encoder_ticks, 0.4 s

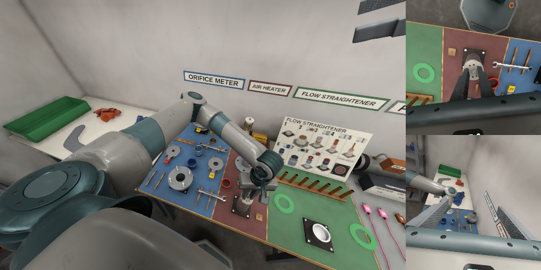R joints 100 41 -58 96 -53 62 -34, 595 -45 738, 11 92 -37, 97 -2 23, 128. L joints 79 15 -103 119 72 -82 135, 422 -7 148, 0 0 -100, -48 88 0, 22. Torso joints 891. Base. Camera 126 41 768, 59 37 -71, 53 -85 0
3181,2516,1384,3138,1441,2748,1656,128,2942,2221,879,3406,2871,1114,3589,22,891,0,0,2048

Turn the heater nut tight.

3181,2516,1384,3139,1441,2748,1656,128,2942,2220,878,3408,2870,1114,3588,0,891,0,0,2048
